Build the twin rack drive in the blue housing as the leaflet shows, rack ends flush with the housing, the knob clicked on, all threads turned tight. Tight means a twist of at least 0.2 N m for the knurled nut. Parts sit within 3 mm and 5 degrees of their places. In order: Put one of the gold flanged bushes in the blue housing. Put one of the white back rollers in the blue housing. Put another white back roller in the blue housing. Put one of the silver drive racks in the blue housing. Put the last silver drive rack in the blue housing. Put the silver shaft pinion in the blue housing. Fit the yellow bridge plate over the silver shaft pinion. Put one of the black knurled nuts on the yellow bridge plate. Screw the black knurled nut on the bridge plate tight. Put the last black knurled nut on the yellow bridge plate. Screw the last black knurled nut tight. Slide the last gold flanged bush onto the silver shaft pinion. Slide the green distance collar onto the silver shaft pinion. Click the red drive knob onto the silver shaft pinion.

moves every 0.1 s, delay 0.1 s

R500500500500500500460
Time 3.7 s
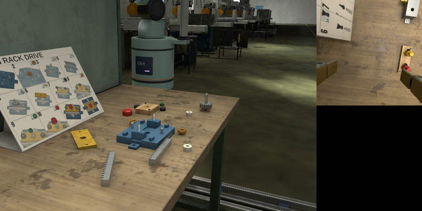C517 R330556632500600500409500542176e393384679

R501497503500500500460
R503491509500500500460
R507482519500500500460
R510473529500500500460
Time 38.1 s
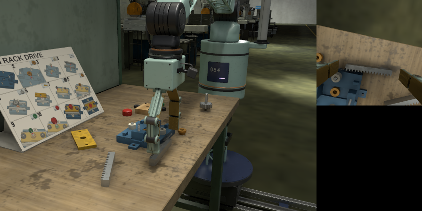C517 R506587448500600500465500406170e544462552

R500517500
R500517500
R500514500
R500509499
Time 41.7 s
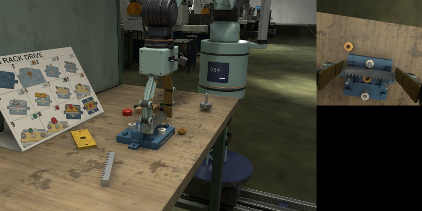C517 R502583475500600500459500409150e540431563

R500504500
R500505500
R500505500
R500504500
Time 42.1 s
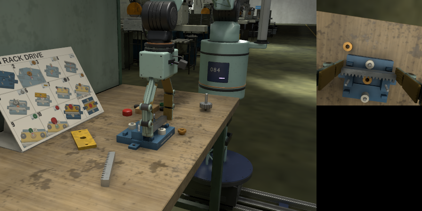C517 R502586475500600500459500409150e540433563

R500504500
R500504500
R500504500
R500504500
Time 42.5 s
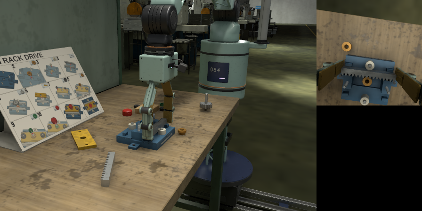C517 R502588475500600500459500409150e540434562

R500502500
R500501500
hold
hold
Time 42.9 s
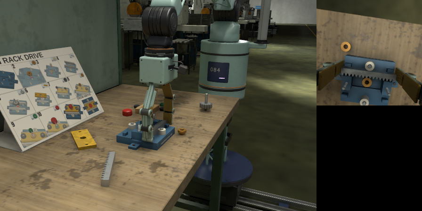C517 R502589475500600500459500409150e540435562

hold
hold
hold
R500500501
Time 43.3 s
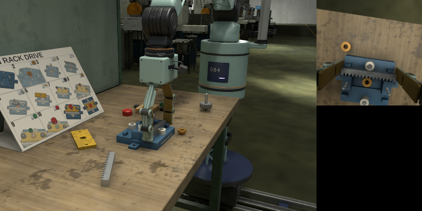C517 R502589475500600500459500409150e540435562

hold
hold
R500500500500500500512
R500501500
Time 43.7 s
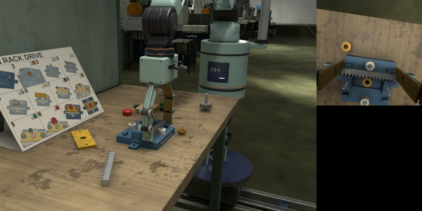C517 R502589475500600500459500409150e540435562

hold
R500501500
hold
R500495500
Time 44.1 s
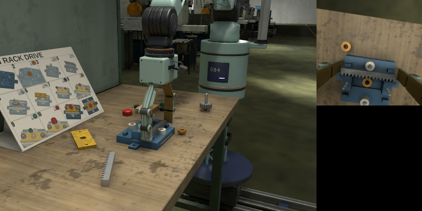C517 R502589475500600500459500409162e540435562

R500486500
R500484500
R500491500
hold
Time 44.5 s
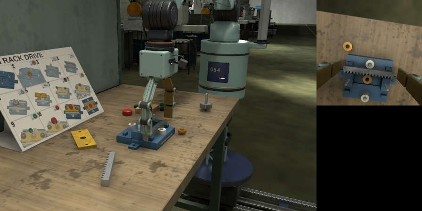C517 R502584475500600499459499409162e540432563

hold
hold
hold
R500493500499504500460
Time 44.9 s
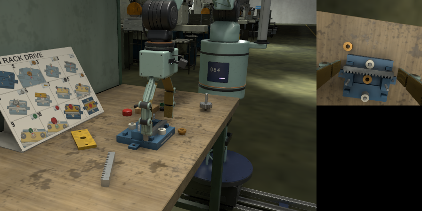C517 R502585475500600500459500409162e540432563

R499484499497508500460
R495473492494514499460
R488468481491519498460
R479473468490522497460
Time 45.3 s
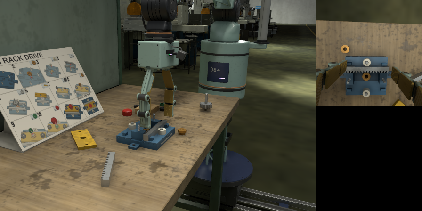C517 R500577472500600493445494416126e540426566

R472482458490522496460
R468494451490522495460
R467501450489522495460
R467507450488522495462
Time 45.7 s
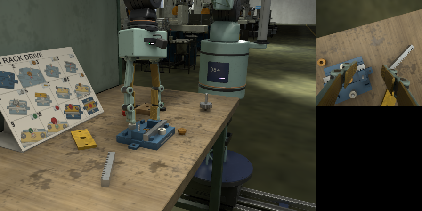C517 R488570454501598481420489440069e535431566

R468511450487521495500
R469513450487521494500
R470514453487521493500
R475518462487521493500
